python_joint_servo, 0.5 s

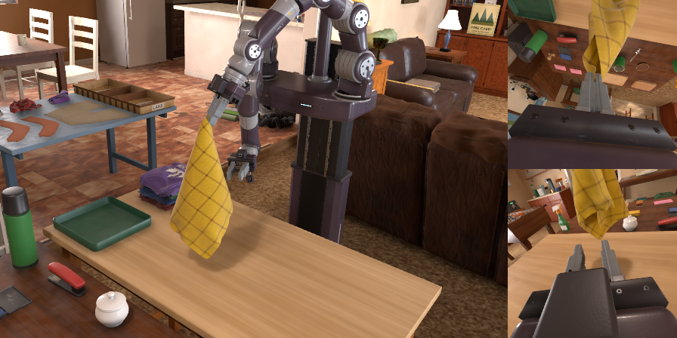R joints -24 66 87 51 1 -109 5, 366 -57 1025, 92 39 -9, 39 -92 -8, 30. L joints -21 18 32 81 0 18 15, 562 2 1281, 48 -18 -86, 13 98 -13, 2. Torso joints 976. Base. Camera 1546 858 1711, -75 -53 -40, -60 80 5
right.servo_j([-0.417, 1.149, 1.518, 0.890, 0.014, -1.899, 0.084])
right.gripper.move(0.030)
left.servo_j([-0.358, 0.309, 0.564, 1.418, 0.002, 0.307, 0.256])
left.gripper.move(0.002)
torso.move(0.976)
base.move(0.000, 0.000, 0.000)

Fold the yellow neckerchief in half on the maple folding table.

left.servo_j([-0.350, 0.254, 0.612, 1.479, -0.012, 0.174, -0.029])
left.gripper.move(0.000)
